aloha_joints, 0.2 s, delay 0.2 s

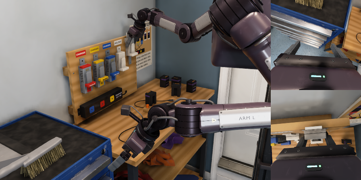R joints 47 29 27 50 -33 -72 10, 669 -591 361, 49 -13 -86, -26 -97 0, 58. L joints -43 2 22 129 -31 -42 22, 365 302 218, 65 -1 -76, 0 -100 1, 110. Torso joints 945. Base. Camera 68 941 719, 33 -87 -37, -94 -34 -3
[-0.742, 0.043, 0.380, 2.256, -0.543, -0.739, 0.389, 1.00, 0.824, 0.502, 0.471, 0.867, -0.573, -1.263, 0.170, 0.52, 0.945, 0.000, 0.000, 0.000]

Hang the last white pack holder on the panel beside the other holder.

[-0.741, 0.044, 0.379, 2.255, -0.543, -0.740, 0.389, 1.00, 0.787, 0.508, 0.437, 0.800, -0.528, -1.155, 0.149, 0.43, 0.945, 0.000, 0.000, 0.000]
